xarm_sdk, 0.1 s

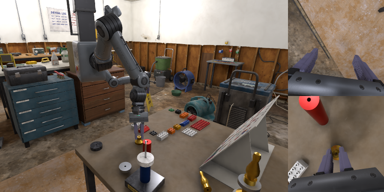R 100 -658 841, -14 -37 -92, -93 37 0, 19. L 607 205 724, 1 -1 -100, -71 -70 0, 94. Base. Camera -221 -1316 1323, 44 83 -34, 89 -46 1
right.set_servo_cartesian([99.9, -657.5, 840.5, -179.7, -23.6, -111.5])
right.set_gripper_position(169)
left.set_servo_cartesian([607.1, 204.6, 724.3, -179.9, -0.5, -45.4])
left.set_gripper_position(850)
base.move(0.0, 0.0, 0.0)

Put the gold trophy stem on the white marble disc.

right.set_servo_cartesian([98.0, -659.6, 852.5, -179.7, -23.5, -111.5])
right.set_gripper_position(2)
